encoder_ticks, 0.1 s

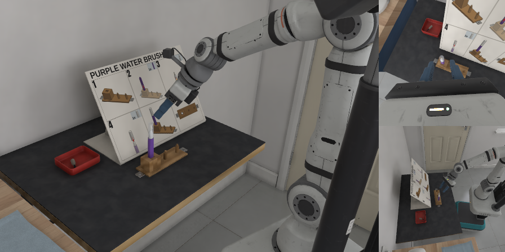R joints -12 -3 124 32 32 128, 502 159 207, 43 38 -82, 66 -75 0, 40. Torso joints 424. Camera -350 674 709, 71 -51 -48, -56 -83 5
1909,2013,3455,2411,2411,3502,40,424

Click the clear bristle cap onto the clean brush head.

1913,1996,3447,2393,2435,3521,40,424
